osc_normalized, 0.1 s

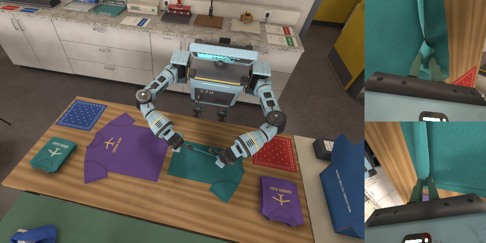R 432 -161 827, -57 0 -82, 82 -1 -57, 14. L 493 112 831, -47 0 -88, -77 48 41, 21. Base. Camera 1175 -28 1865, -66 -11 -74, -20 98 4

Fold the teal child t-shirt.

[0.009, 0.000, 0.006, 0.000, 0.000, 0.000, 0.53, 0.009, 0.000, 0.005, 0.000, 0.000, 0.000, 0.50, 0.000, 0.000, 0.000]
